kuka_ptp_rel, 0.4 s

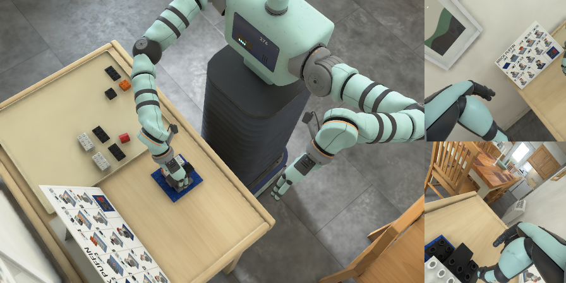R joints 77 14 -62 61 108 -69 -15, 509 116 971, -1 0 -100, 6 100 0, 28, tips 14 12 105, 12 68 105, 5 36 62. L joints 21 112 14 108 132 -93 56, 401 395 1288, 0 0 -100, -100 0 0, 81, tips 13 10 103, 18 -89 104, 3 -90 105. Torso joints 309. Base. Camera 876 514 2324, -36 -28 -89, -72 69 7

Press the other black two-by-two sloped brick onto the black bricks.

R: PTP_REL {A1 0.51, A2 0.26, A3 0.28, A4 0.20, A5 0.51, A6 -0.65, A7 0.48}
R: GRIP(27.9)
L: PTP_REL {A1 -0.38, A2 0.63, A3 -0.29, A4 -0.18, A5 0.03, A6 0.97, A7 -0.61}
